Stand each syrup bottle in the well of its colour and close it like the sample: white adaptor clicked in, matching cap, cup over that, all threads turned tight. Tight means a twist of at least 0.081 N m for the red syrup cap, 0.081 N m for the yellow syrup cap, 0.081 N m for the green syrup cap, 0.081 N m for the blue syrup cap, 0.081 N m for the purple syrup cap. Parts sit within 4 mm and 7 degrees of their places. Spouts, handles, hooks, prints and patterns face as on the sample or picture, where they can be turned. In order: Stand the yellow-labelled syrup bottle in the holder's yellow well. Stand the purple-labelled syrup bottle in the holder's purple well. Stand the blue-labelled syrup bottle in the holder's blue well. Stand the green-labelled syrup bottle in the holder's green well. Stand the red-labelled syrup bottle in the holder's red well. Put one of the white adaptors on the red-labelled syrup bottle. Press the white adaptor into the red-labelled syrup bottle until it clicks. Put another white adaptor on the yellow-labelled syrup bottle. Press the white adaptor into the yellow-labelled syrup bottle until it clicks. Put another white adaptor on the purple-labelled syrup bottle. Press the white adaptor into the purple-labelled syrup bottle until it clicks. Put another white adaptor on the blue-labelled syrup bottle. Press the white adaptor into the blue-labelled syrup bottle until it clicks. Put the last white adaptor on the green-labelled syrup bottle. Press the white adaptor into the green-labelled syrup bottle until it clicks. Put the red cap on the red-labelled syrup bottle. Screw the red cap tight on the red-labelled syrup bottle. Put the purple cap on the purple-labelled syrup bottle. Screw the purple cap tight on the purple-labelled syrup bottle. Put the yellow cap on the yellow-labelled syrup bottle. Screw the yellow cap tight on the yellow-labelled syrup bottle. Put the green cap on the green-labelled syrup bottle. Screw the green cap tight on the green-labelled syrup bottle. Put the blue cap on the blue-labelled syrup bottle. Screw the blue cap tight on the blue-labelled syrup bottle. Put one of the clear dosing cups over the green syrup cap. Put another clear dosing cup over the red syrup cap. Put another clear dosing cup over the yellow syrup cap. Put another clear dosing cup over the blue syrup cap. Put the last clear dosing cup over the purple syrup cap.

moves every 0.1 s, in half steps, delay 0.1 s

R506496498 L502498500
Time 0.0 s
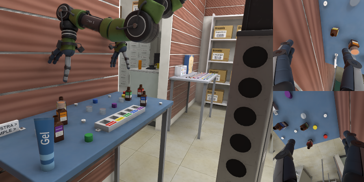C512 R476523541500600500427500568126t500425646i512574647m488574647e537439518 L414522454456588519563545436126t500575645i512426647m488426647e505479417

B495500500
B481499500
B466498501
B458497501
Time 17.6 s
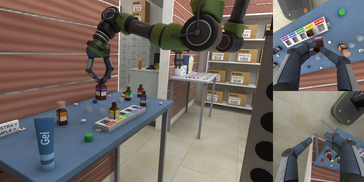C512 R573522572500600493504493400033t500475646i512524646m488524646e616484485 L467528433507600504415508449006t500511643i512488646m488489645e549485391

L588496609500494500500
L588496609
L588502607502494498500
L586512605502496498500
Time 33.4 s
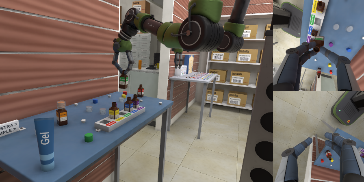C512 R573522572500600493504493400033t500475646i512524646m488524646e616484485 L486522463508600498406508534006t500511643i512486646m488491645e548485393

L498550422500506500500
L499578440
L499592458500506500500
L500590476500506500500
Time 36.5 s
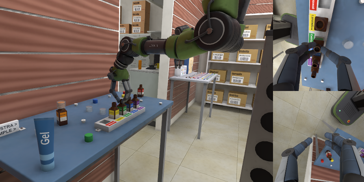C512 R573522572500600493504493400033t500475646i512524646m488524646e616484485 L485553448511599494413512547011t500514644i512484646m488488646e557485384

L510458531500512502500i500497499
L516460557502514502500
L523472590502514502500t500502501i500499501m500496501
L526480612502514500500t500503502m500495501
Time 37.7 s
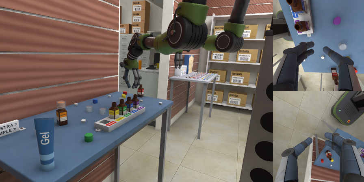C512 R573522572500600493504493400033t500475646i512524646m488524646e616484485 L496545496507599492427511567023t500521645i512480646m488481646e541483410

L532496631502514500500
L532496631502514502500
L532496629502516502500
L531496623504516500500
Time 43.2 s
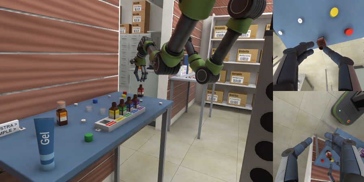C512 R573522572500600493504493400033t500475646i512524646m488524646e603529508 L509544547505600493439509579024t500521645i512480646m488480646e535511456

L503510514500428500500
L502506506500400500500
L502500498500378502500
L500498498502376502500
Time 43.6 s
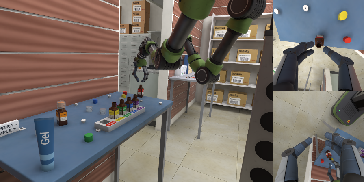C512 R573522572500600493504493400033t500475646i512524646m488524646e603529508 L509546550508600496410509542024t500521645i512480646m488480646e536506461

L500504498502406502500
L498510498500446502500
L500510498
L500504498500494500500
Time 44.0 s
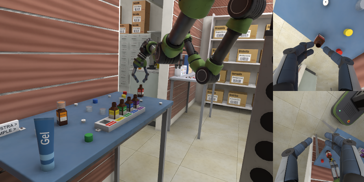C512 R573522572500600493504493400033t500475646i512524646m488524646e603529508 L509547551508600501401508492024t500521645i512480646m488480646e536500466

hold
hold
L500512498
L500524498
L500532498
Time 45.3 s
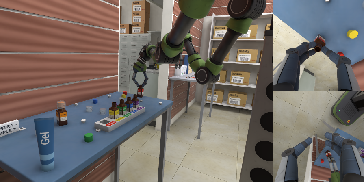C512 R573522572500600493504493400033t500475646i512524646m488524646e603529508 L509554551508600501401508491013t500515645i512485647m488486646e536499467

Lt500481490i500515493m500513494
Lt500481490i500516493m500513494
L500498496t500482491i500518492m500512495
Lt500483492
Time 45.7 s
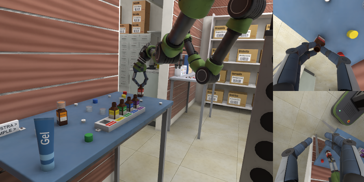C512 R573522572500600493504493400033t500475646i512524646m488524646e603529508 L509554551508600501401508491007t500512643i512486646m488490644e536499466

hold
Lm500510496
hold
hold
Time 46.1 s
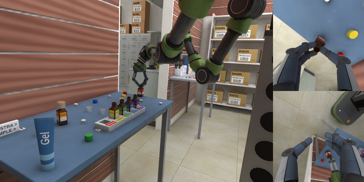C512 R573522572500600493504493400033t500475646i512524646m488524646e603529508 L509554551508600501401508491006t500511643i512486646m488491644e536500466

L500482496
L500462494500502500500
L500430494500506500500
L499406490500508500500
L495394482500508500500t500481490i500521490m500512494
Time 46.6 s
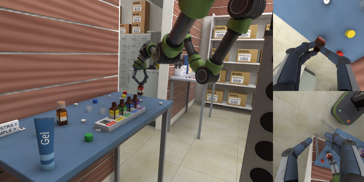C512 R573522572500600493504493400033t500475646i512524646m488524646e603529508 L509549550508600500401508493006t500511643i512486646m488491644e536500466

L492400469500508500500t500478488i500523488m500514493
L487424455500510500500t500476486i500526487m500517492
L483450438500510500500
L474474416500510500500m500516493
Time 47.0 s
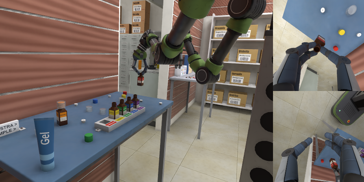C512 R573522572500600493504493400033t500475646i512524646m488524646e603529508 L508534548508600500400508497006t500511643i512486646m488491644e536501465

L470486395500510500500t500476487m500515493
L465494381500510500500
L464496373498510500500
L462496369498510500500
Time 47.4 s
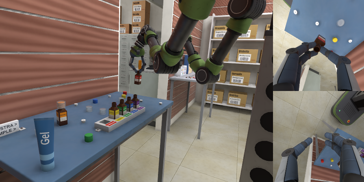C512 R573522572500600493504493400033t500475646i512524646m488524646e603529508 L503529531508600501400508504005t500511643i512486646m488492644e534512455

L462496369498510500500
L462496369498512500500
L462496369498512500500
L460496369500510500500
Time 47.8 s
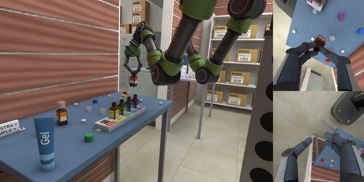C512 R573522572500600493504493400033t500475646i512524646m488524646e603529508 L497528511508600500401508509005t500511643i512486646m488492644e532522441

L462496369500510500500
L462496369500510500500
L462498369498512500500
L462498369498510500500t500477488i500527486
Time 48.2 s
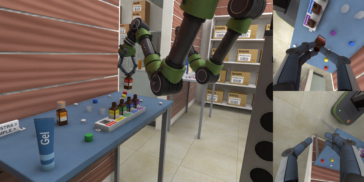C512 R573522572500600493504493400033t500475646i512524646m488524646e603529508 L490528486508600500402508516005t500511643i512486646m488492644e531529427

R500498498 L462496369498510500500
L462496371
L462496371
L462496371
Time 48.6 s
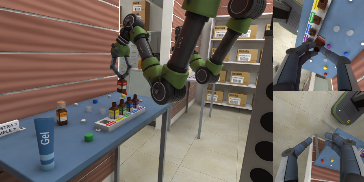C512 R573522572500600493504493400033t500475646i512524646m488524646e603529508 L484528467508600499403508522005t500511643i512486646m488492644e531534414

L464496371498496502500
L464496373498494502500
L465496379500490500500
L470500393500486500500
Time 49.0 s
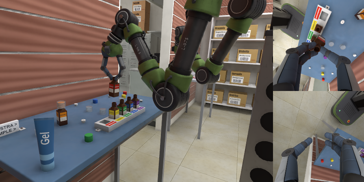C512 R573522572500600493504493400033t500475646i512524646m488524646e603529508 L476527442508600499403508521005t500511643i512486646m488492644e532536404

L475510412500484500500
L483536433498482500500
L488560449498482500500
L492576467498482502500
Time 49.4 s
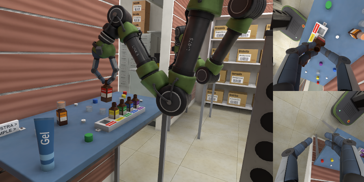C512 R573522572500600493504493400033t500475646i512524646m488524646e603529508 L471529426509600500401509512005t500511643i512486646m488492644e534537398

L495576482500482502500
L501564492500486502500
L500546496500490500500
L502526498
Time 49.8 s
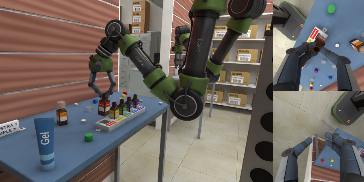C512 R573522572500600493504493400033t500475646i512524646m488524646e603529508 L470542421508600500400508502005t500511643i512486646m488493644e545538393

Lt500477488i500528485m500514493
hold
hold
hold
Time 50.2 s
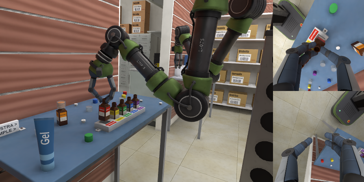C512 R573522572500600493504493400033t500475646i512524646m488524646e603529508 L470545421509600500400509500005t500511643i512486646m488493644e547538392

hold
L500498500
L500496502
hold
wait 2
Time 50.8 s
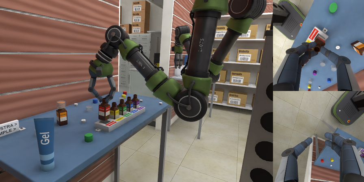C512 R573522572500600493504493400033t500475646i512524646m488524646e603529508 L470545422509600500400509500005t500511643i512486646m488493644e546538392

L500500498500502498500
L500502500500506496500
L500506502500508494500
L502510502500508494500
L502518500
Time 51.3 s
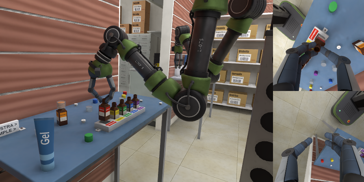C512 R573522572500600493504493400033t500475646i512524646m488524646e603529508 L470546422510599500401510502005t500511643i512486646m488493644e546538393

L502526498
L502530498
L502530500i500528484m500513494
L500522500
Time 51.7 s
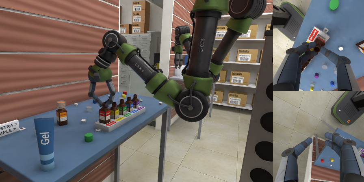C512 R573522572500600493504493400033t500475646i512524646m488524646e603529508 L470551422512599500401512504005t500511643i512486646m488493644e547538392

L500514500
hold
hold
L502500498
hold
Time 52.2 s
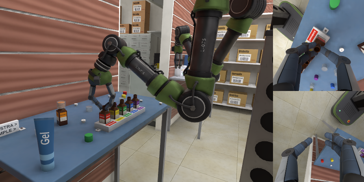C512 R573522572500600493504493400033t500475646i512524646m488524646e603529508 L470553422512599500401512504005t500511643i512486645m488493644e549538391

hold
L500498498t500488495i500515493m500507497
Lt500501500i500501500m500501500
L500496498t500501500i500499500m500499500
L500494498t500502500i500498500m500497500
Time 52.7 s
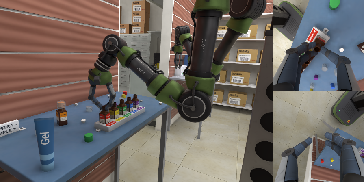C512 R573522572500600493504493400033t500475646i512524646m488524646e603529508 L470553422512599500401512504007t500512644i512485646m488492644e549538391

L500478500500500502500t500502500i500497500m500496500
L496462502500498504500t500503500i500497500
L483454507500496506500i500497500m500497500
L465460511500494504500m500497500
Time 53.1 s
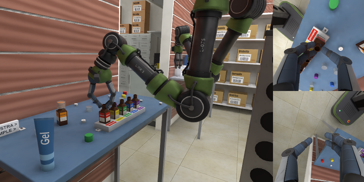C512 R573522572500600493504493400033t500475646i512524646m488524646e603529508 L469550422511599500401511504013t500515644i512482646m488488645e547538392

L436482523500494504500t500502501i500499500m500495501
L415510530500494504500t500503501m500494501
L405542533500494506500t500504501i500499500
L411566531502494506500m500496502
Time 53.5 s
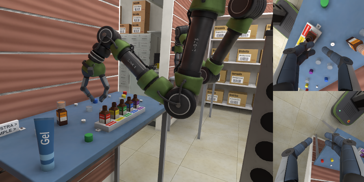C512 R573522572500600493504493400033t500475646i512524646m488524646e603529508 L460546426509600500400509501019t500518644i512480646m488484645e538538396

L434578523502496506500m500497501
L459580515502496506500
L481568507500496506500
L494550502
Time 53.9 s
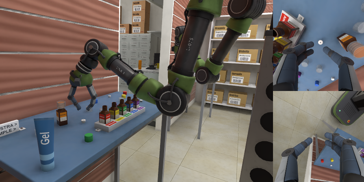C512 R573522572500600493504493400033t500475646i512524646m488524646e603529508 L447558431506600500400506498024t500521645i512480646m488480646e533537398

L500528500
hold
hold
hold
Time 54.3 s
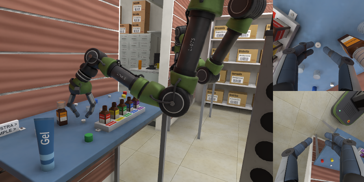C512 R573522572500600493504493400033t500475646i512524646m488524646e603529508 L446565431504600500400504496024t500521645i512480646m488479646e535537397

hold
L502508498
L502518498502500500500
L502524498
L500522500t500497500i500503500m500504500
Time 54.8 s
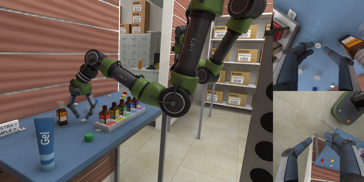C512 R573522572500600493504493400033t500475646i512524646m488524646e603529508 L446567431504600500400504496024t500521645i512480646m488479646e536537397

L500516500t500490500i500510500m500511500
L500510500t500498500i500501500m500502500
Lt500499500i500501500m500502500
L502502498t500496500i500504500m500504500
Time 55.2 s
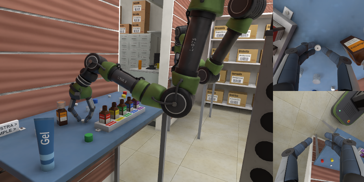C512 R573522572500600493504493400033t500475646i512524646m488524646e603529508 L446570431504600500400504496015t500516645i512484646m488485647e537537397

L502500498t500496500i500504500m500505500
Lm500505500
Lt500501500i500501500m500501500
Lt500496498i500503499m500503498
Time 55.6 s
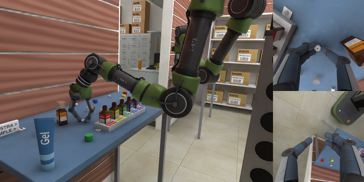C512 R573522572500600493504493400033t500475646i512524646m488524646e603529508 L446570431504600501400504496010t500514645i512486647m488487647e537537397

Lt500492497i500505498m500506497
L502496498t500490496i500507497m500507497
L506482496
L512462495
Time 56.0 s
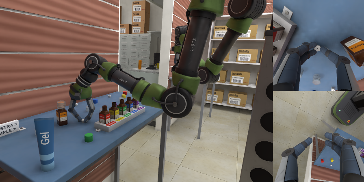C512 R573522572500600493504493400033t500475646i512524646m488524646e603529508 L446570431504600501400504496008t500512645i512487646m488488646e537537397

L529438488500500498500
L550420480
L566406473
L577402470500500498500
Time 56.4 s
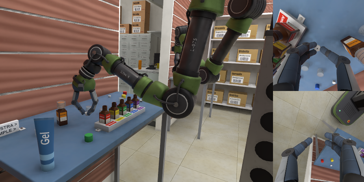C512 R573522572500600493504493400033t500475646i512524646m488524646e603529508 L452559429505600501400505496008t500512644i512487646m488488646e538538396

L577408470498500496500
L575424470
L562454475
L552480478500500496500
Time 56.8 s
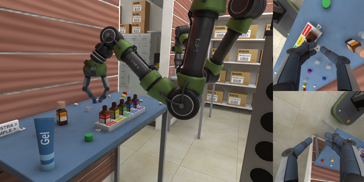C512 R573522572500600493504493400033t500475646i512524646m488524646e603529508 L464544424506600500400506496008t500512644i512487646m488488646e542538395

L533506484
L519520491
L508520497
hold
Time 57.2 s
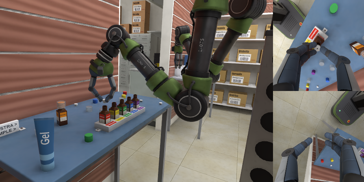C512 R573522572500600493504493400033t500475646i512524646m488524646e603529508 L470545422507600500400507496008t500512644i512487646m488488646e546538392

hold
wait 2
L500506498
L498512498
L498520498
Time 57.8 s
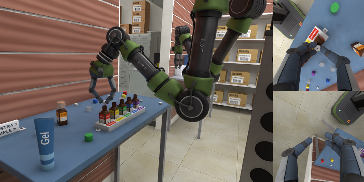C512 R573522572500600493504493400033t500475646i512524646m488524646e603529508 L470546422508600500400508496008t500512644i512487646m488488646e548538392

L498522498
L500524498
L502528498
L502528498
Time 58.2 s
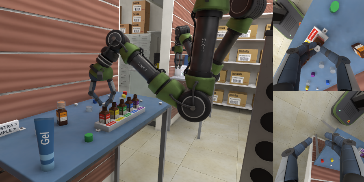C512 R573522572500600493504493400033t500475646i512524646m488524646e603529508 L470549422507600500400507496007t500512644i512487646m488488646e549538391

L500522500
L500504498
L500490498
L500482498
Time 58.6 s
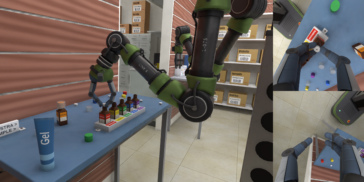C512 R573522572500600493504493400033t500475646i512524646m488524646e603529508 L470550422507600500400507496007t500511643i512487645m488488646e549538391

L502480498
hold
hold
hold
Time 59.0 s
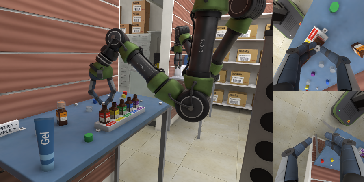C512 R573522572500600493504493400033t500475646i512524646m488524646e603529508 L470547422508600500400508496008t500512644i512487646m488488646e548538392

hold
hold
L500510498
L502518498t500495498i500505499m500505498
L502518498t500498499i500502499m500502499
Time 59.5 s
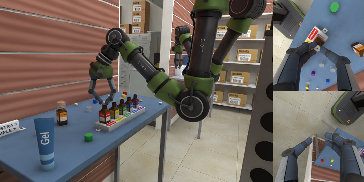C512 R573522572500600493504493400033t500475646i512524646m488524646e603529508 L470547422508600500400508496007t500512644i512487646m488488646e548538391

Lt500501500i500499500m500499500
Lt500502500i500498500m500498500
Lt500503500i500496500m500497500
Lt500504500i500495500m500495500
